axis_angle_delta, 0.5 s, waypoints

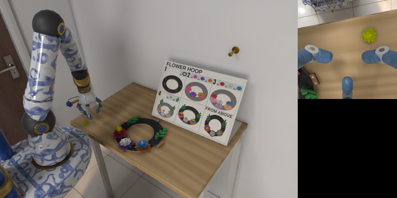R 336 115 72, -1 -1 -100, 65 76 -1, 49, tips 0 -33 133, 28 16 133, -28 16 133. Base. Camera -163 -756 777, 61 57 -56, 64 -77 -8

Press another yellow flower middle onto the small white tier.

position: -0.8 4.4 -2.5; rotation: 0.02 0.02 -1.00 9.2; thumb: 0.0 0.1 0.0; index: 0.0 0.0 0.0; middle: 0.0 0.0 0.0
base: 0.0 0.0 0.0
